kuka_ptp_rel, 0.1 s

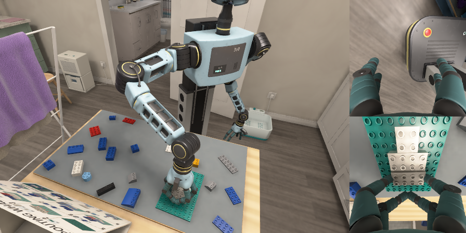R joints 100 70 -120 94 -100 66 164, 491 -441 868, 13 -16 -98, 74 67 -1, 56, tips 18 -35 130, 19 38 131, -19 5 124, -19 -5 124. L joints -35 -7 24 70 -154 42 -134, 59 268 469, 0 -17 -98, 0 -98 17, 112, tips 19 66 131, 19 -66 131, -19 -66 131, -19 66 131. Torso joints 699. Base. Camera 785 -611 1499, -70 36 -62, 44 90 3

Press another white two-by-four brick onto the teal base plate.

R: PTP_REL {A1 -0.16, A2 0.05, A3 -0.06, A4 0.01, A5 -0.10, A6 -0.20, A7 0.04}
R: GRIP(41.7)
